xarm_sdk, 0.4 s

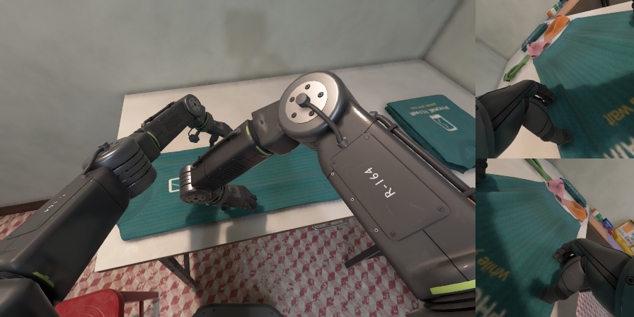R 418 4 824, 0 0 -100, 27 -96 0, 62, tips 13 2 104, 17 76 105, 3 76 105, -11 77 102, -23 75 92. L 640 51 824, 0 0 -100, -21 98 0, 61, tips 13 -3 104, 18 -76 105, 3 -77 105, -11 -77 103, -23 -78 91. Base. Head 0 52. Camera 131 0 1409, 62 0 -79, 0 -100 0
right.set_servo_cartesian([418.5, 4.2, 824.4, -179.8, 0.2, 15.8])
right.set_gripper_position(650)
right.move_thumb(12.8, 2.2, 104.3)
right.move_index(17.5, 76.5, 105.0)
right.move_middle(3.1, 76.5, 105.0)
right.move_ring(-10.7, 76.5, 102.3)
right.move_little(-22.6, 75.2, 91.5)
left.set_servo_cartesian([639.8, 51.3, 824.3, 180.0, -0.1, -167.9])
left.set_gripper_position(648)
left.move_thumb(12.7, -2.6, 104.3)
left.move_index(17.6, -76.4, 105.2)
left.move_middle(3.5, -76.8, 104.9)
left.move_ring(-10.7, -76.8, 102.6)
left.move_little(-23.2, -78.0, 90.6)
base.move(0.0, 0.0, 0.0)
head.move(0.0, 51.7)

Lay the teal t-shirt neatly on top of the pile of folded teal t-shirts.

right.set_servo_cartesian([418.8, 4.5, 822.6, -179.8, 0.1, 16.3])
right.set_gripper_position(655)
right.move_thumb(12.8, 2.0, 104.3)
right.move_index(17.4, 76.6, 105.0)
right.move_middle(3.2, 76.9, 105.0)
right.move_ring(-10.6, 76.7, 102.3)
right.move_little(-23.2, 78.2, 90.3)
left.set_servo_cartesian([640.0, 51.4, 821.4, 179.9, -0.1, -167.8])
left.set_gripper_position(650)
left.move_thumb(12.7, -2.5, 104.3)
left.move_index(17.5, -76.8, 105.1)
left.move_middle(3.5, -76.9, 104.9)
left.move_ring(-10.7, -77.0, 102.6)
left.move_little(-23.2, -77.7, 90.8)
